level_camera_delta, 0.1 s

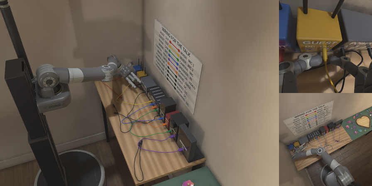R -40 1340 1781, 69 72 -5, 20 -26 -94, 16, tips 0 -20 158, 30 123 159, 0 19 160, -30 125 157. Base. Camera 1382, -1 64 77, 100 1 0

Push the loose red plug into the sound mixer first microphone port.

R494487494500503500499t500500500i500503497m500501500r500500500 B500500500
